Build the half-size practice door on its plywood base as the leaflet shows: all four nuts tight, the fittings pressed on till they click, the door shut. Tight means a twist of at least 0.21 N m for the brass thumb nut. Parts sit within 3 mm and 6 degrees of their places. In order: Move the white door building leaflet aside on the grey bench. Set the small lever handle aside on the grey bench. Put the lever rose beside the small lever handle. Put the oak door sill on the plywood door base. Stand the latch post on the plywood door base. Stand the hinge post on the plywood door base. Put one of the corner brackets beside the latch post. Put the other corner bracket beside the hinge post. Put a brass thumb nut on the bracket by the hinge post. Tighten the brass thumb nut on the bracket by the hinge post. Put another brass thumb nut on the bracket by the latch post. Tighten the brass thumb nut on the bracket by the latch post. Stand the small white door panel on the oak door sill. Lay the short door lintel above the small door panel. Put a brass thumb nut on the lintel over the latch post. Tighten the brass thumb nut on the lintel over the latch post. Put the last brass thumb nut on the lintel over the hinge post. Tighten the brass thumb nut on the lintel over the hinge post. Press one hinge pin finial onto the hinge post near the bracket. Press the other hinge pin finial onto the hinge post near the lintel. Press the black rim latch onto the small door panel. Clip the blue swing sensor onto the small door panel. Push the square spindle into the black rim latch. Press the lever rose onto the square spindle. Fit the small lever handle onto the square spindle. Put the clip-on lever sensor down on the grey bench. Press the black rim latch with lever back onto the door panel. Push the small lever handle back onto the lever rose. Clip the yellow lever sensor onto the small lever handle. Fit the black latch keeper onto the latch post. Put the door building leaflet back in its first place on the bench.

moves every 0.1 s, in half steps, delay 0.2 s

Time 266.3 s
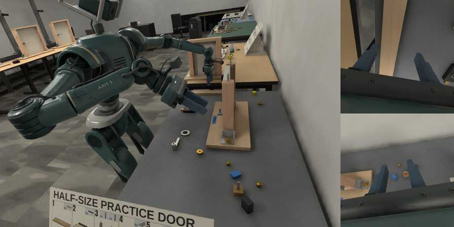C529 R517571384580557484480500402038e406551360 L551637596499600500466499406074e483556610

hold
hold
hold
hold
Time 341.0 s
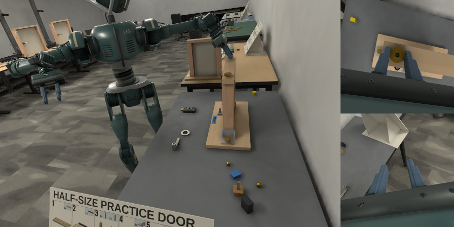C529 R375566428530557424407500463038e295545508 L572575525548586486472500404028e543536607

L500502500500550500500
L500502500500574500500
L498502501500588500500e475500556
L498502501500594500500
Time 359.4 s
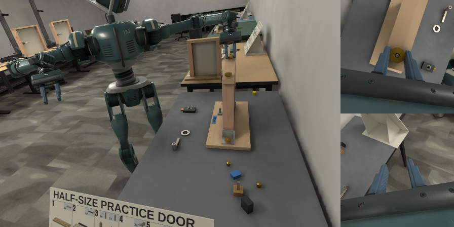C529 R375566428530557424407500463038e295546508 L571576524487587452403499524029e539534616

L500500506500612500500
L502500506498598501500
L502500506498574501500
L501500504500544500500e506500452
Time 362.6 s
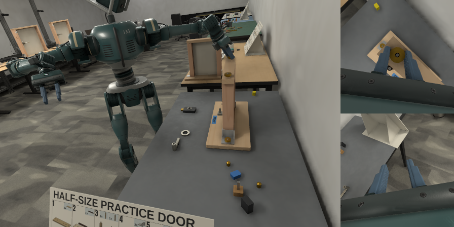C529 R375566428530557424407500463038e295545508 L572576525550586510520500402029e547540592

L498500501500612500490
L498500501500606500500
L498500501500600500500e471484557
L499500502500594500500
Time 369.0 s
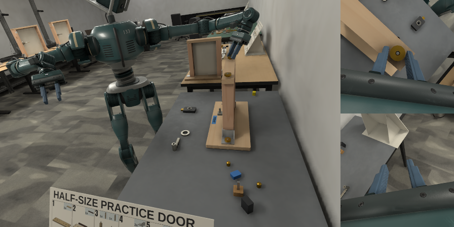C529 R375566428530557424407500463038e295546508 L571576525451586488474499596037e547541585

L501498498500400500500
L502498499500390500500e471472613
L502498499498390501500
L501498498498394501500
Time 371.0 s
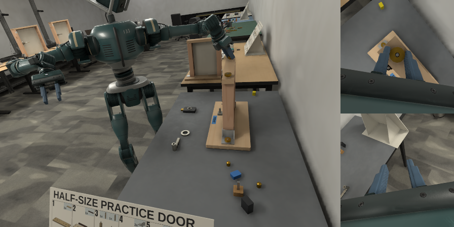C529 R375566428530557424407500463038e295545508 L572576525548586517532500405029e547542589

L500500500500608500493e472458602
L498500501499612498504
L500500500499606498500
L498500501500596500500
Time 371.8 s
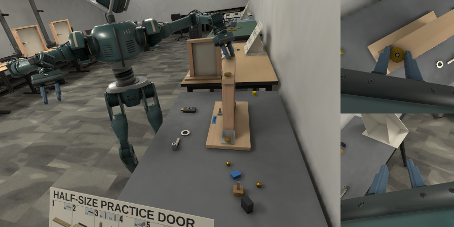C529 R375566428530557424407500463038e295545508 L572576524523587455412499453029e537529620

L501498504499594498500
L501500504499598498500
L501500504499604498500
L501500504499610498500
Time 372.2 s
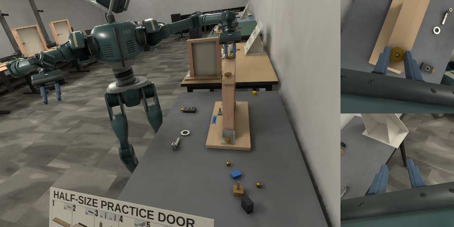C529 R375566428530557424407500463038e295545508 L571576524489586451402499520029e539532617

L501500504499612498500
L501500504498600499500
L501500504498578501500
L501500502498552501500
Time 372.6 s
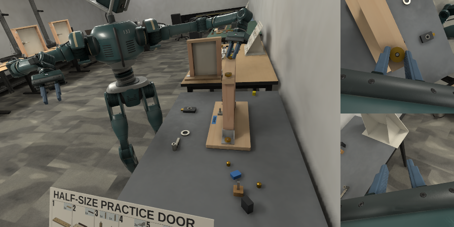C529 R375566428530557424407500463038e295545508 L571576525457586475447498585028e546538598

hold
L501500502499508498500
hold
hold
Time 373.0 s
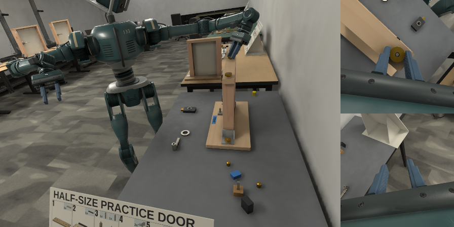C529 R375566428530557424407500463038e295545508 L571576525450586488475499597028e547541585

L502500501500480500514
L502500499500454500509
L502498499500428500500
L501498498500410500500
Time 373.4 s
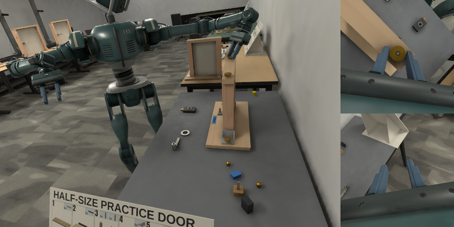C529 R375566428530557424407500463038e295545508 L571576525452586484466499594038e547541587

L501498498500402500500
L499498498500400500500e469476593
L499498498498400501505
L502498499498402501500
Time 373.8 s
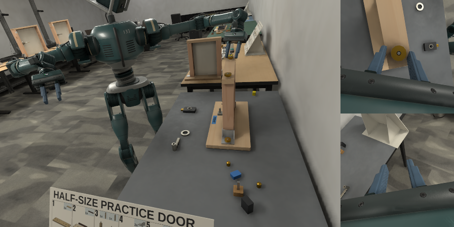C529 R375566428530557424407500463038e295545508 L571576525473587459416499554040e544536606

L502500499500406500500e476478545
L500500500501410502500
L500500500499424502500
L502500499498440501486
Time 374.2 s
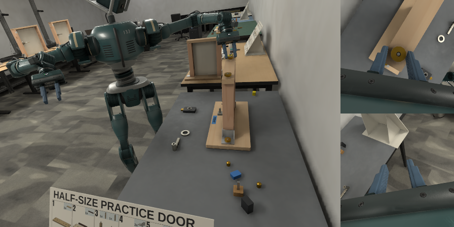C529 R375565428530557424407500463038e295546508 L572576525508587451401500485037e537531619

L502500499498462501500
L500500500500484500500
hold
hold
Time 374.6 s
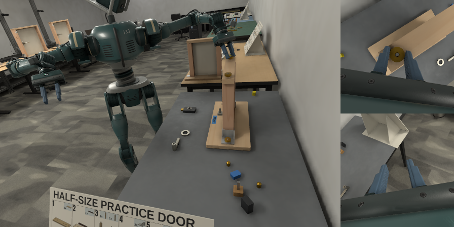C529 R375566428530557424407500463038e295546508 L572576525525586456414500450029e536529621

L502502501501514502493
L501502502501536502500
L501502502500560500500
L501500502499578498500
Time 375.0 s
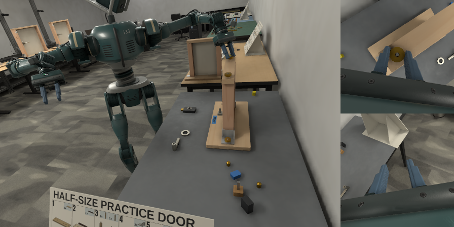C529 R375566428530557424407500463038e295546508 L572576525522586455410499455029e536529620

L500500500500588500500
L500502500500598500500
L500502500499604498500
L500502500499606498500
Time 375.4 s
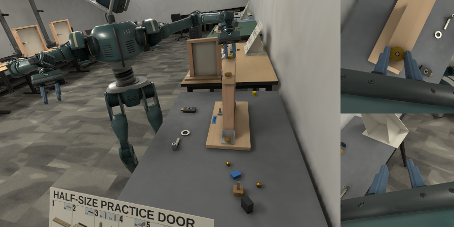C529 R375566428530557424407500463038e295546508 L571576525493587450401498511029e538531618

L498500501500596500500
L498500499498576501500
L498500499498550501500
L498500499500524500500
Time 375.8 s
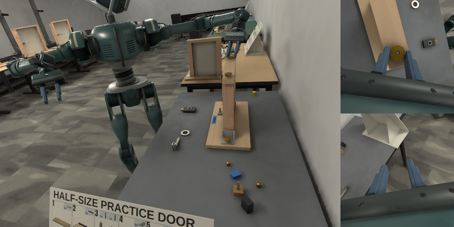C529 R375566428530557424407500463038e295546508 L571576525462586466432499573030e544537603

hold
hold
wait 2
L500500500500520500500
L500500500500536500500
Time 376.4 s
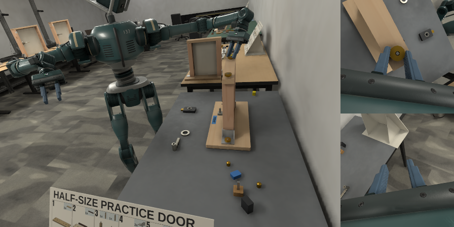C529 R375566428530557424407500463038e295546508 L571576525458586473444499583029e546539596

L500500500500528500500
L500500500498512501504
hold
hold
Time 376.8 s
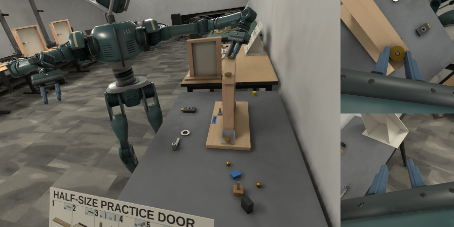C529 R375566428530557424407500463038e295546508 L571576525453586480458498591029e547540591

hold
hold
L500502500499522498500e502498480
L500502500499538498500
L500500500500528500500
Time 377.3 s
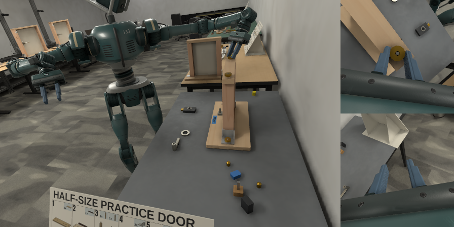C529 R375566428530557424407500463038e295546508 L571576525453586481460499592029e547540591

hold
hold
L500500500500502500514
L500500500500502500510
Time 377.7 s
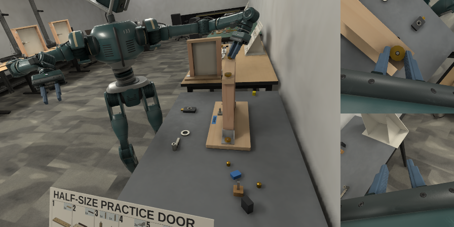C529 R375566428530557424407500463038e295545508 L571576525450586488475499597029e547540585

hold
hold
R500498500 L500498500
R500484500 L509486502
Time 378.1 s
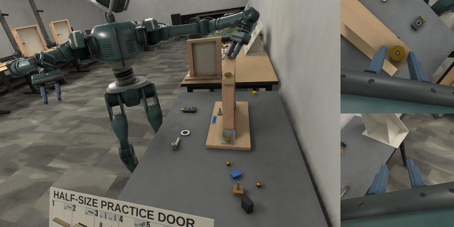C529 R375566428530557424407500463038e295545508 L571576525450586489476499597043e547540585

R500468500 L516472504
R500462500 L518464503
R500464500e502496493 L514462504e498458488
R499464498e502498493 L514462504e498444492
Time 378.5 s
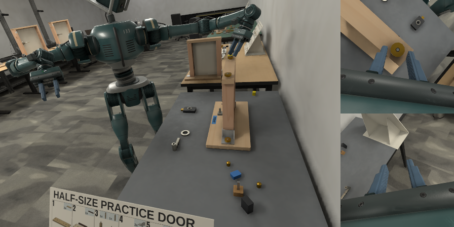C529 R375561428530557424407500463038e295544507 L573572526450586489476499597039e547540583

R500466500e505496490 L501458504499492496500e496454520
R502468499 L472462498498474492500
R500474500 L444474494496460493500
R500482500 L423480488494450493500
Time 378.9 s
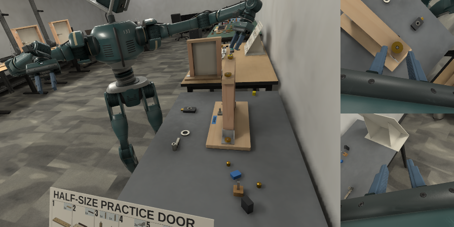C529 R375554428530557424407500463038e296544506 L574564526452587486472500596039e547532583

L409482482490444495500
L401486469487440498500
L403490456485438500500
L412498437483438505500
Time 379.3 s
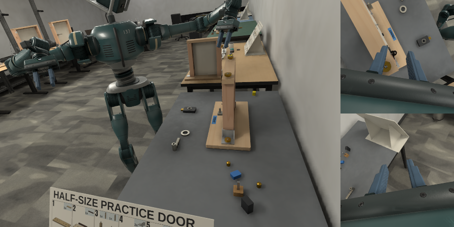C529 R375551428530557424407500463038e297543505 L556560522466588465439507579039e545538602

L424504421479438506500
L436510406478440509500
L446514397476444511500
L453516393474446512500
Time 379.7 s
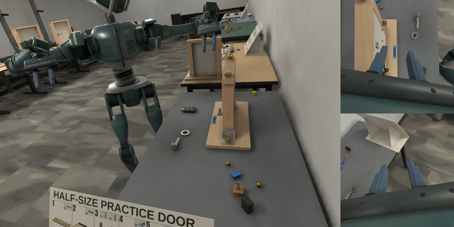C529 R375551428530557424407500463038e297543505 L539560508486581443410514541039e542541610

L456516394472448512500
L456514403473454514500
L459512412473462514500e510478422
L469510432476472511500e505478434
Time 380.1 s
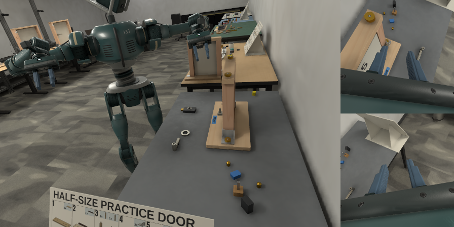C529 R375551428530557424407500463038e297543505 L529563486505569427400509501039e545537599

L477504453481480508500
L486502475491488505500
L495502489496496501500
hold
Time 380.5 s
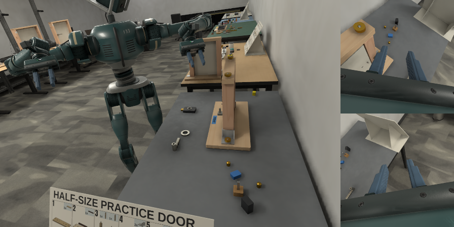C529 R375551428530557424407500463038e296543505 L523565473515558420402500481039e547533585

hold
hold
R500506500e500508500 L500506500e500508500
R500518500e500520500 L500520500e500520500
R500530500e500530500 L500532500e500530500
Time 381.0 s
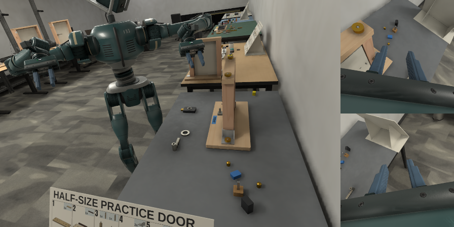C529 R375551428530557424407500463038e296543505 L523565472516557419402500480039e547533583

R500530500e500530500 L500530500e500530500
R500518500e500518500 L500516500e500520500
Le501508502
hold
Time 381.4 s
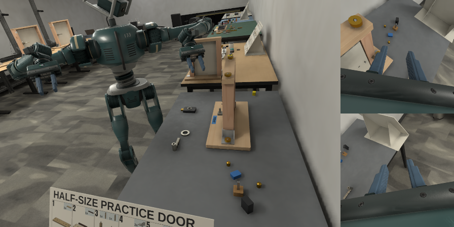C529 R375557428530557424407500463038e296548505 L523571472516557420402500480039e547538583

hold
hold
B501499503
B502498508
B502496516
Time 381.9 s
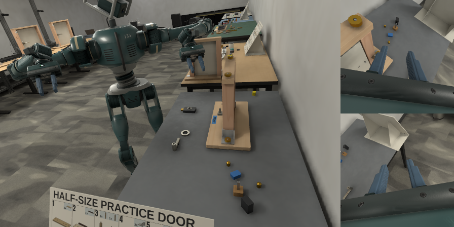C529 R375557428530557424407500463038e296549505 L523571472516557420402500480039e547539583

R500500500 B503494524
B504492532
B506491539
B507489546
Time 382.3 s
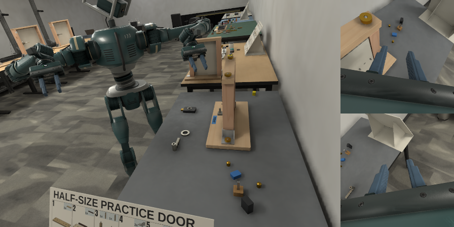C529 R382557425535557426409500458038e299549498 L527571477521557421403500475039e545539588

B508487552
B508486558
B509485564
B510484569
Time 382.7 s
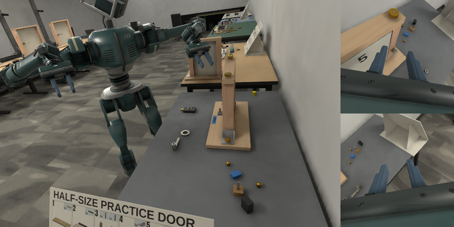C529 R401557417545557432416500445038e307549480 L537571490532557424408500461039e539539602

B511483573
B512483576
B512482579
B513481581
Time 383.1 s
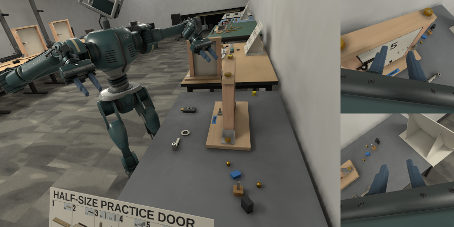C529 R430557412558557443430500429038e324549455 L547571512547557433418500443039e527539621

B513480583
B513480584
B512481584
B512481583
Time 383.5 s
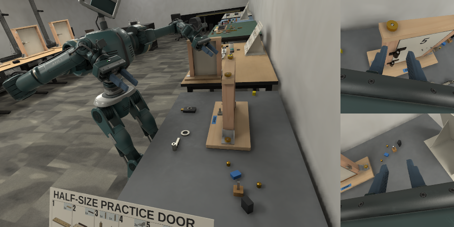C529 R464557414571557459449500414038e350549429 L553571539562557446435500424039e507539640

B512481581
B512482579
B512482576
B511483573
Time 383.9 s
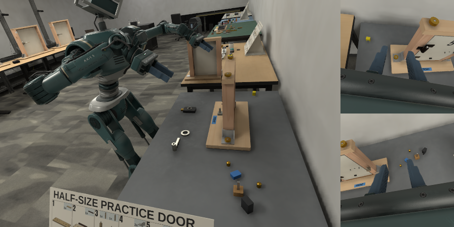C529 R496557424579557477472500404038e383549411 L552571568573557463455500411039e482539654

B510484569
B510485564
B509486558
B508488552
